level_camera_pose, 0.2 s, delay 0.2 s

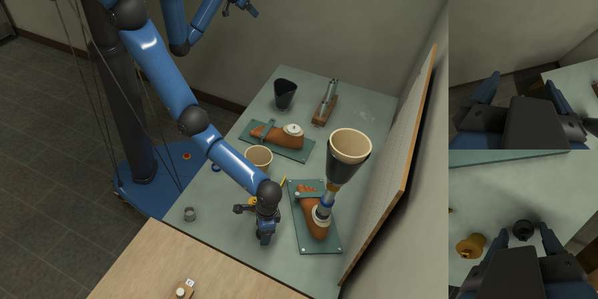R 127 1024 560, 0 100 0, 10 0 -99, 66. L 118 756 1606, 57 71 42, 60 0 -80, 94. Base. Camera 1044, 0 74 67, 100 0 0
R532756390500600500510500401066 L530689652557571542560500420094 B500500500

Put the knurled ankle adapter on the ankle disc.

R532758390500600500510500401066
